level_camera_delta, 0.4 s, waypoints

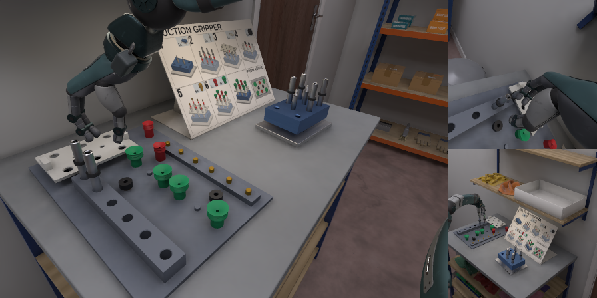R -194 224 383, 1 100 0, -98 1 22, 32, tips 15 23 124, 24 70 125, 6 70 126. Base. Camera 365, 3 54 84, 100 -5 0

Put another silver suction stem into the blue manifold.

R477506479501496501501t500500500i500500500m500500500
